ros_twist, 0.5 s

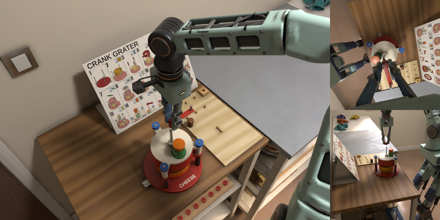R 444 -10 262, 0 0 -100, 100 -2 0, 23. Base. Camera 48 268 889, 54 -35 -77, -59 -81 -5

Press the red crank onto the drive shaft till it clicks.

twist: {linear: {x: -0.003, y: 0.012, z: -0.011}, angular: {x: 0.00, y: 0.00, z: 0.03}}
gripper: {position: 0.013}
cmd_vel: {linear: {x: 0.000, y: 0.000}, angular: {z: 0.000}}
